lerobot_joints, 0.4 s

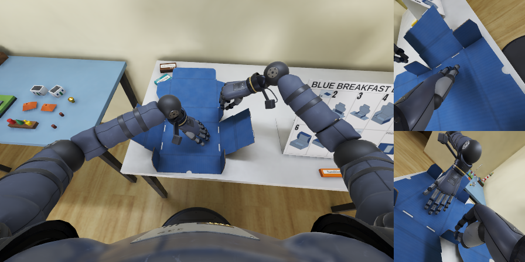R joints 43 36 -43 86 87 -69 -60, 552 -125 110, 11 14 -98, 6 99 15, 0, tips 14 38 123, 17 53 126, 6 44 64, -9 41 57, -21 40 52. L joints 46 24 -67 97 53 -77 -19, 453 42 26, 1 34 -94, -16 93 33, 29, tips 56 -104 74, 26 -143 97, 4 -153 102, -17 -145 97, -40 -123 85. Torso joints 720. Base. Head -1 58. Camera 117 -2 637, 53 -1 -85, -2 -100 0
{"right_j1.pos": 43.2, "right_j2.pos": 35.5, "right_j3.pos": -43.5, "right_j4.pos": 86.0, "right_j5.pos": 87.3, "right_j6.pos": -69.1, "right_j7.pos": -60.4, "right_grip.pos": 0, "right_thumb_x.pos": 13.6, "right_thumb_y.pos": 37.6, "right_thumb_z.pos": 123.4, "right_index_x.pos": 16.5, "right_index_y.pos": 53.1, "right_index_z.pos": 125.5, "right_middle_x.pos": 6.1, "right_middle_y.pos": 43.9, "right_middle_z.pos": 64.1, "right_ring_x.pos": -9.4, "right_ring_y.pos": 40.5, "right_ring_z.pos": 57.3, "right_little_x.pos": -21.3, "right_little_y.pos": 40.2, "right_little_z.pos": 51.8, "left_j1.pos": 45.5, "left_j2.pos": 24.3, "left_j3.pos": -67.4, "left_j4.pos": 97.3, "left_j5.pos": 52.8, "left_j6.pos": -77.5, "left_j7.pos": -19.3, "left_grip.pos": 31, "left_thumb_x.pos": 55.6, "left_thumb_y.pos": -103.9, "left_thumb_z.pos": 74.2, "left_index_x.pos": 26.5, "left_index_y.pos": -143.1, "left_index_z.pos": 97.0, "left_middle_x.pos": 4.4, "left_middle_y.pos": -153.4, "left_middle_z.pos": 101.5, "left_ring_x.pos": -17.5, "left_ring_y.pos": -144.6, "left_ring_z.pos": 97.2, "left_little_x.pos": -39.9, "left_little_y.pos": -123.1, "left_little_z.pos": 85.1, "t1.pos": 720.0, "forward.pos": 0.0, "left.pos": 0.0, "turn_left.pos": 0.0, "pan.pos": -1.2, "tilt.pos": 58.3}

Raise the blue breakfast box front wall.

{"right_j1.pos": 34.5, "right_j2.pos": 46.5, "right_j3.pos": -39.2, "right_j4.pos": 107.5, "right_j5.pos": 86.8, "right_j6.pos": -63.2, "right_j7.pos": -52.2, "right_grip.pos": 17, "right_thumb_x.pos": 14.7, "right_thumb_y.pos": 23.7, "right_thumb_z.pos": 124.3, "right_index_x.pos": 15.3, "right_index_y.pos": 69.0, "right_index_z.pos": 125.8, "right_middle_x.pos": 6.1, "right_middle_y.pos": 42.9, "right_middle_z.pos": 71.1, "right_ring_x.pos": -9.4, "right_ring_y.pos": 40.4, "right_ring_z.pos": 62.8, "right_little_x.pos": -21.5, "right_little_y.pos": 39.2, "right_little_z.pos": 56.7, "left_j1.pos": 46.2, "left_j2.pos": 23.1, "left_j3.pos": -68.7, "left_j4.pos": 95.2, "left_j5.pos": 52.2, "left_j6.pos": -80.0, "left_j7.pos": -18.7, "left_grip.pos": 15, "left_thumb_x.pos": 55.5, "left_thumb_y.pos": -103.9, "left_thumb_z.pos": 74.2, "left_index_x.pos": 26.5, "left_index_y.pos": -143.2, "left_index_z.pos": 96.9, "left_middle_x.pos": 3.2, "left_middle_y.pos": -138.2, "left_middle_z.pos": 115.6, "left_ring_x.pos": -17.4, "left_ring_y.pos": -144.6, "left_ring_z.pos": 97.1, "left_little_x.pos": -39.9, "left_little_y.pos": -123.1, "left_little_z.pos": 85.2, "t1.pos": 718.8, "forward.pos": 0.0, "left.pos": 0.0, "turn_left.pos": 0.0, "pan.pos": -1.2, "tilt.pos": 58.3}
